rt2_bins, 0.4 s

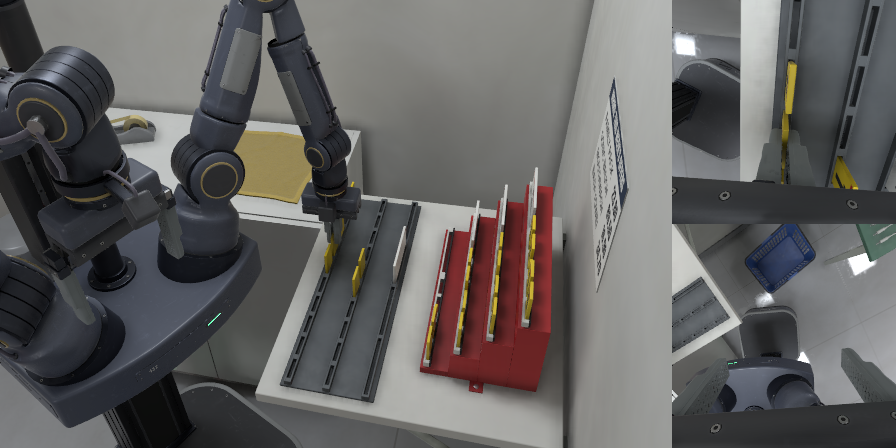R 377 -147 476, 0 0 -100, 0 -100 0, 110. L 201 375 52, 0 0 -100, 90 43 0, 4. Base. Camera 886 -371 978, -50 56 -66, 77 63 -6

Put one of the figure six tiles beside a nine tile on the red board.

0 128 128 128 128 128 128 0 128 129 141 128 128 128 255 128 128 128
